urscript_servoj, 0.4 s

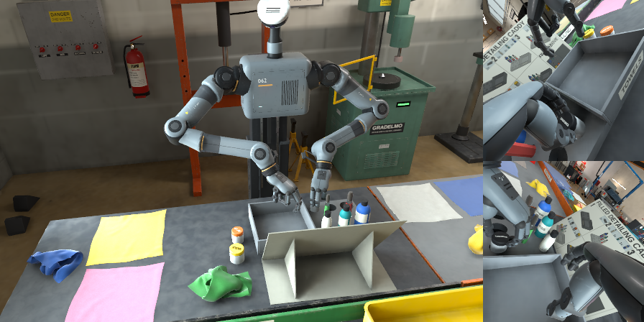R joints 34 54 -67 124 28 -52 38, 466 -36 971, 1 0 -100, 70 71 1, 74, tips 16 2 123, 28 92 125, 6 93 125, -13 40 67. L joints 5 58 -63 128 -5 -53 59, 380 110 903, 1 0 -100, -92 40 -1, 30, tips 17 -20 124, 25 -67 125, 6 -65 124, -14 -43 56. Torso joints 799. Base. Camera 1511 -302 1782, -86 8 -50, 12 99 -4
servoj([0.6001, 0.9454, -1.1763, 2.1601, 0.4951, -0.9004, 0.6568]) # right
rq_move(58) # right
set_thumb([0.016, 0.002, 0.123]) # right
set_index([0.028, 0.092, 0.125]) # right
set_middle([0.006, 0.093, 0.125]) # right
set_ring([-0.013, 0.040, 0.067]) # right
servoj([0.0818, 1.0102, -1.0923, 2.2420, -0.0814, -0.9240, 1.0366]) # left
rq_move(176) # left
set_thumb([0.017, -0.020, 0.124]) # left
set_index([0.025, -0.067, 0.125]) # left
set_middle([0.006, -0.065, 0.124]) # left
set_ring([-0.014, -0.043, 0.056]) # left
set_torso([0.799])
set_base([0.000, 0.000, 0.0000])

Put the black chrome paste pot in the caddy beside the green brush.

rq_move(57) # right
set_thumb([0.016, 0.001, 0.123]) # right
set_index([0.027, 0.092, 0.125]) # right
servoj([0.0725, 0.9903, -1.0984, 2.2049, -0.1025, -0.9008, 1.0396]) # left
rq_move(216) # left
set_thumb([0.018, -0.039, 0.120]) # left
set_index([0.024, -0.059, 0.123]) # left
set_middle([0.006, -0.056, 0.120]) # left
set_ring([-0.013, -0.043, 0.056]) # left
set_base([0.000, 0.000, -0.0002])
